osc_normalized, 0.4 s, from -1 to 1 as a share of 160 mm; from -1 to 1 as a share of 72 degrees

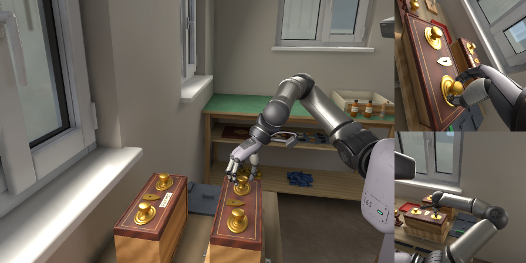R 439 -122 203, -2 0 -100, 99 16 -2, 35, tips 13 15 104, 20 63 105, 6 63 105, -9 34 55. Base. Camera 676 578 603, -14 -93 -34, -99 15 0

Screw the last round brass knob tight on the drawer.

[-0.001, 0.001, -0.002, 0.002, -0.003, 0.626, 0.12, 0.000, 0.000, 0.000, 0.000, 0.000, 0.000, 0.000, 0.000, 0.000, 0.000, 0.000, 0.000, 0.000, 0.000, 0.000]
